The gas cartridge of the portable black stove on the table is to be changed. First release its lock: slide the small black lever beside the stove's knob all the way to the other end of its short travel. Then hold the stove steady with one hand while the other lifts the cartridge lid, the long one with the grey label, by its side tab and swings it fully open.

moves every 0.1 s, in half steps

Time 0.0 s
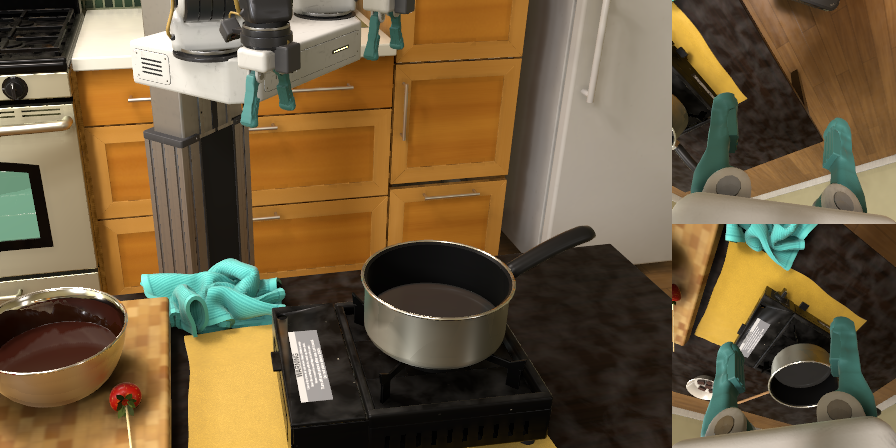C527 R482588509500600500554500584072e457491568 L525582570500600500554500584072e505492637

R498498502 L498498502
R500500498500504496500 L497504492498504498500
R499504492501510490495 L493514475494512497494
R498512486502516484500 L486526453491520493500
R497516478503522477492 L480536436487528491497
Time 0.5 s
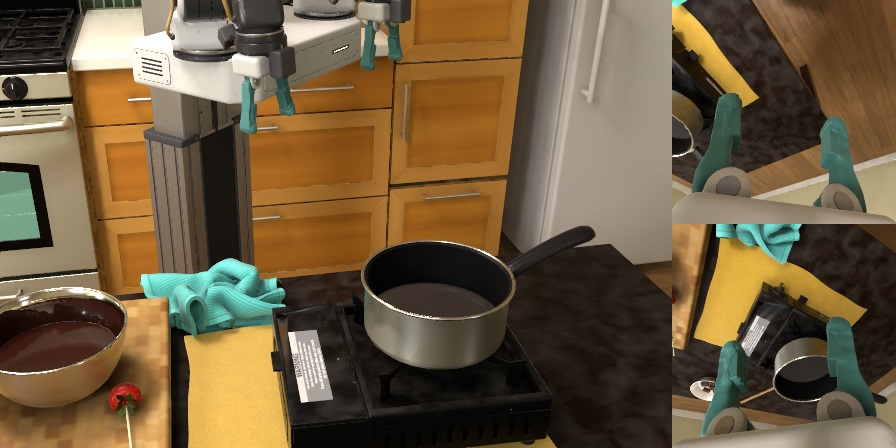C527 R482590507506600501559496581067e457491566 L524584565502600497560501580066e506494633

R497518474505524473500 L477542424485532492500
R497518472505526473497 L479542422485532490496
R497516472503526473500 L479542422483532490500
R497516474503526473496 L477542422483534490496
R497516474503526473500 L477542424483534490500
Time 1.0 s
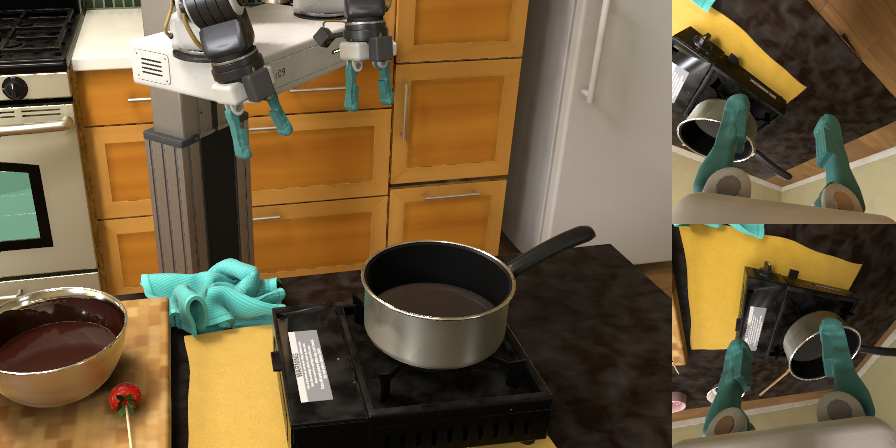C527 R482595499529596501572477565057e455494558 L519596544507598483580504560055e507502619

R497518472503528471497 L477542422483534490497
R496518470503528471500 L477542420483534490500
R497516472503526473497 L477542422483534490496
R497516472503526473500 L478544420481534490500
R497516472503526471497 L478548420481532490500
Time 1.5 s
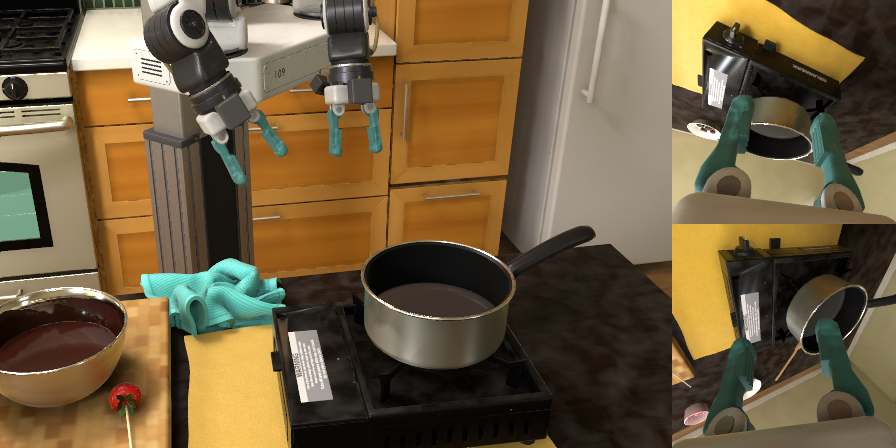C527 R481600490552585494578455544048e451498548 L513609521508594466595503531048e507514605

R495516472505528471500 L481556422485528492500
R497514472505526471497 L486566429487524493500
R497514472503526473500 L491566445489516495500
R497516472503526473496 L500556464494508497497
R497516472503528471500 L502534482496502498497
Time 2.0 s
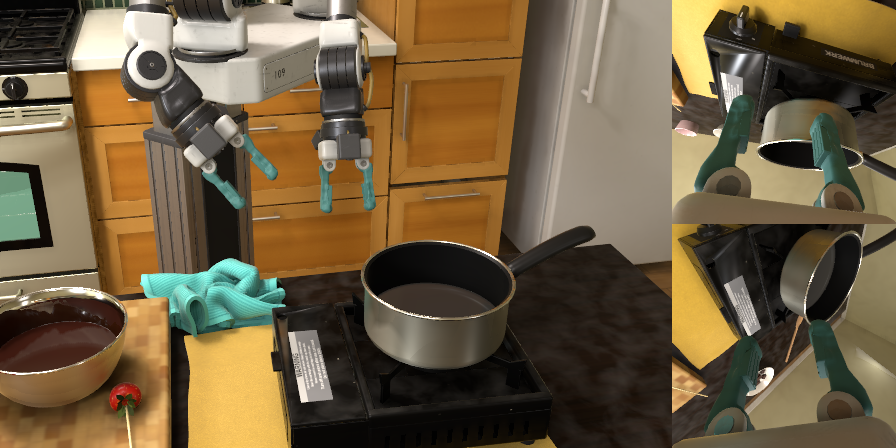C527 R480605482568571483573436524041e444504540 L510624507507591459599500516048e507532594

R495516472503528471497 L502514496
R495514472503526473500 L500500502498500500497
R495514472505526473497e453540473 L498498504500500500500
R496516470505526471500e441546477
R495516470503526471497e437550481 L500498502
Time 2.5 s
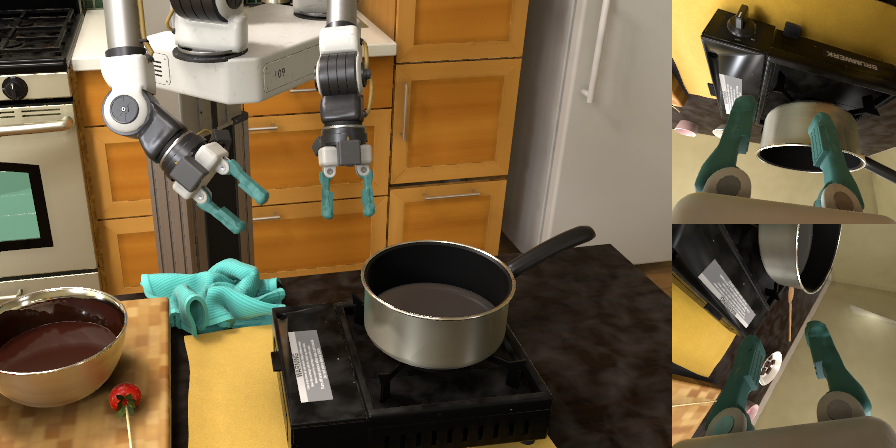C527 R479610474578554468559419505032e434513533 L510625506507591458599500516045e507534594

R495516470503528471500e440552485
R495514472503528473497e440554489
R495514472503526473500e441558491
R495514472503526471497e443566493
R493514471505526471500e451564496
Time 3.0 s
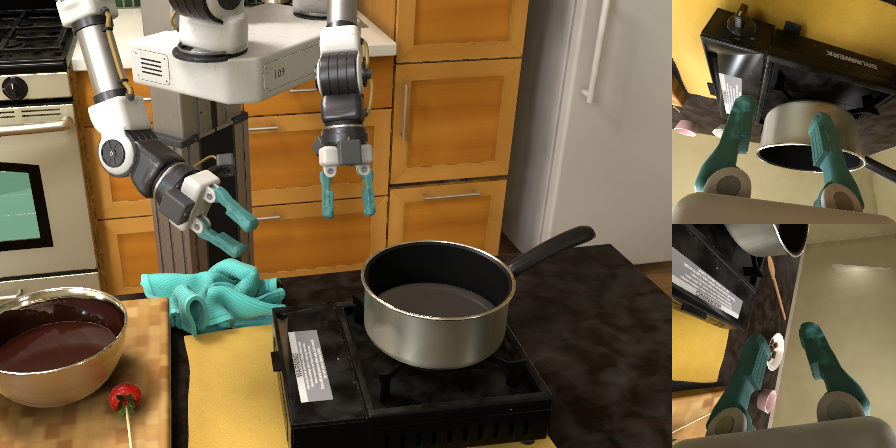C527 R478614466579537451537408491026e419527530 L511625506507591458599500516045e507534594

R493514473505526473500
R495510476503522477500
R496508484502518482500e478542499
R497504492501512490500e480532502
R500500498500506496497e490518501
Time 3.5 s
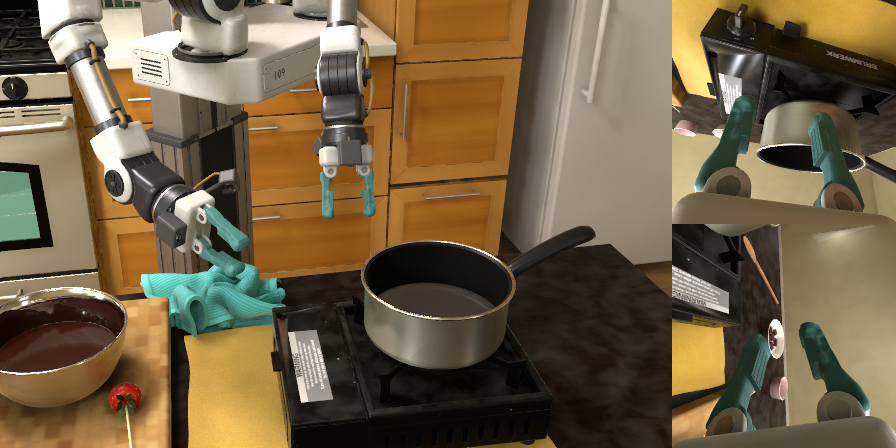C527 R476617460575526439521404483026e412539529 L511625506507591458599500516045e507534594

hold
hold
hold
hold
hold
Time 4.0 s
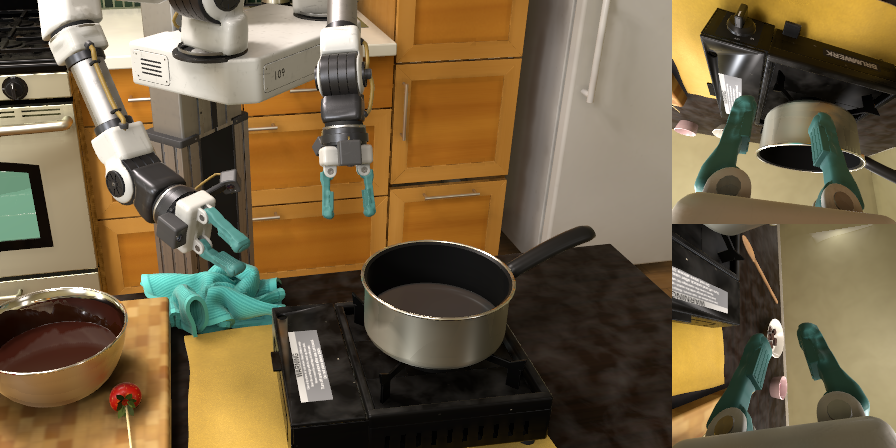C527 R477617460575526439520403484023e412539529 L511625506507591458599500516045e507534594

hold
hold
R498496504 L498496504
R499494506 L499496506
hold
R500496504
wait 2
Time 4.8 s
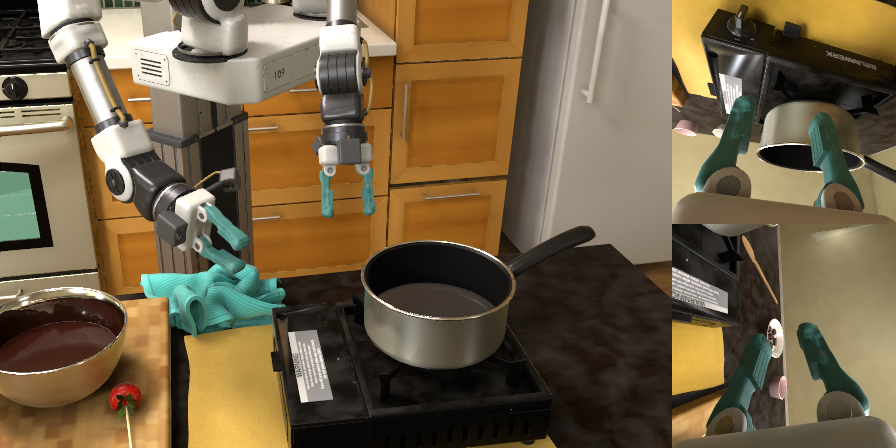C527 R476617461575526439520403484023e412539530 L511625506507591458599500516045e507534594

R500502502 L498500502
R500512504e500516498 L498510502e498516498
R500526504e500530500 L498526502e498532498
R498540502e500544498 L500542504e498544498
R498550502e502552496 L500552504e500552496
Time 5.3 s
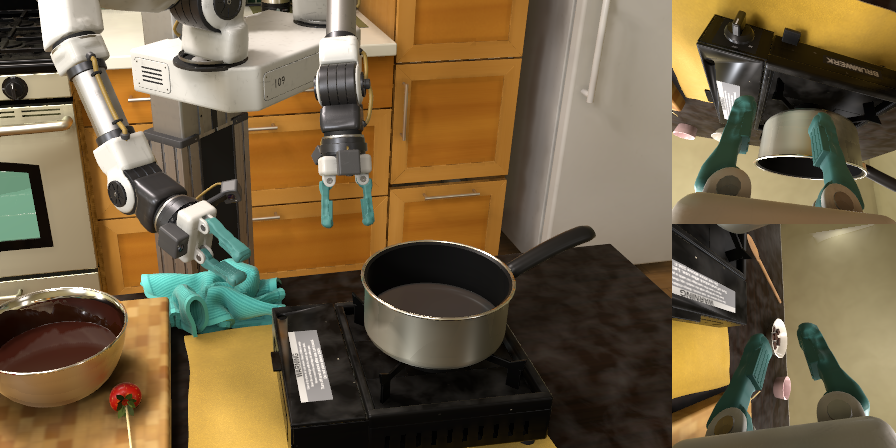C527 R477622461575526439520404484023e412544529 L510630506507591458599500516045e507539594

R500548502e502550496 L500548502e500550498
R500542504e500546498 L498540502e498546498
R498536504e500542500 L498538504e498542500
R498538504e500542500 L498540504e498544500
R500540502e502546498 L500542502e500548498
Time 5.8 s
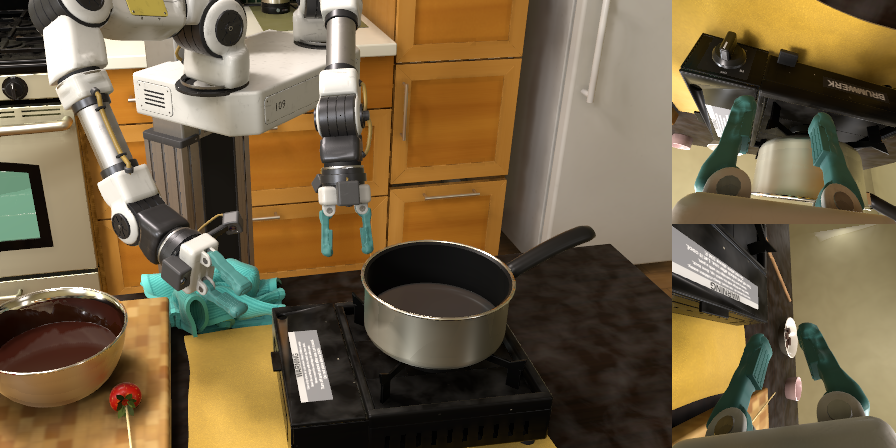C527 R476634461575526439520403484023e412556529 L510642507507591458599500516045e507551593

R500538502e502544498 L500538502e500544500
R500540502e500546500 L500540502e500544500
R498538502e500544500 L498538504e498544500
R498536502e500542500 L498536504e498544500
R498526502e500534502 L498526502e498536502
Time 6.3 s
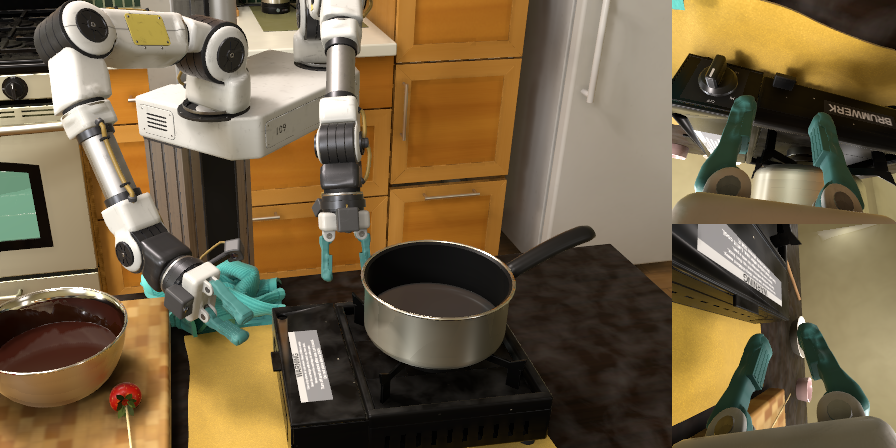C527 R476645460575526439520403484023e412567529 L510653507507591458599500516045e507561593

R500512504 L500514502
L500502502
R500498504
hold
hold
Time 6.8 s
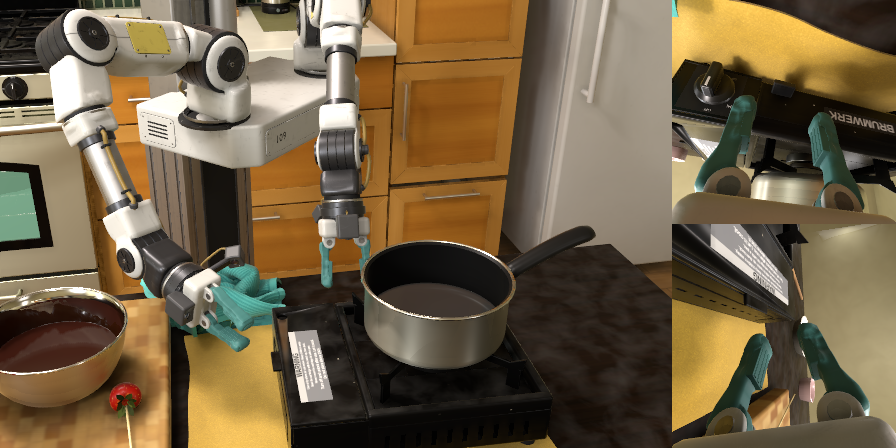C527 R477647461575526439520403484023e412569530 L510655506507591458599500516045e507564594

hold
L501518494
L504538483
L507556475
L507558473
